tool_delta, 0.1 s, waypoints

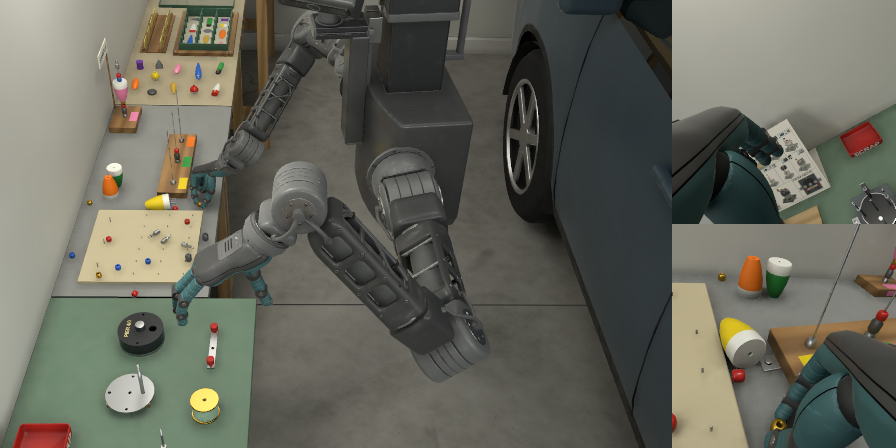R -317 1373 1682, -20 94 -27, -79 1 61, 3, tips 15 34 125, 16 59 125, 6 44 72, -10 40 64. L -129 837 800, 0 100 0, 99 0 15, 96, tips 15 12 123, 21 -106 124, 4 -106 125, -13 -107 122. Base. Camera 1389, 2 65 76, 100 -4 0

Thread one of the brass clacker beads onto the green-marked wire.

R501502494498501501497t500504499i500496499m500500497r500501498 L500500500 B500500500
